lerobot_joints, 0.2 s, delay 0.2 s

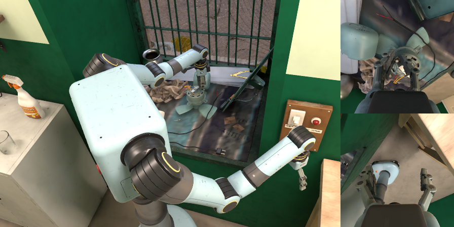R joints 30 0 86 0 -115 0, 516 -241 248, 0 0 -100, 0 -100 0, 104. L joints 39 24 42 19 -83 -38, 536 487 135, 1 0 -100, -35 -94 0, 16. Torso joints 552. Camera -50 -677 1342, 21 65 -73, 90 -43 -12
{"right_j1.pos": 29.7, "right_j2.pos": 0.0, "right_j3.pos": 86.1, "right_j4.pos": -0.1, "right_j5.pos": -115.2, "right_j6.pos": 0.0, "right_grip.pos": 100, "left_j1.pos": 38.8, "left_j2.pos": 24.3, "left_j3.pos": 42.3, "left_j4.pos": 18.9, "left_j5.pos": -83.1, "left_j6.pos": -38.0, "left_grip.pos": 15, "t1.pos": 552.5}

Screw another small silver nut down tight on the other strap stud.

{"right_j1.pos": 29.7, "right_j2.pos": 0.0, "right_j3.pos": 86.1, "right_j4.pos": 0.0, "right_j5.pos": -115.1, "right_j6.pos": 0.0, "right_grip.pos": 100, "left_j1.pos": 39.3, "left_j2.pos": 24.5, "left_j3.pos": 41.4, "left_j4.pos": 19.1, "left_j5.pos": -82.5, "left_j6.pos": -10.4, "left_grip.pos": 15, "t1.pos": 552.5}
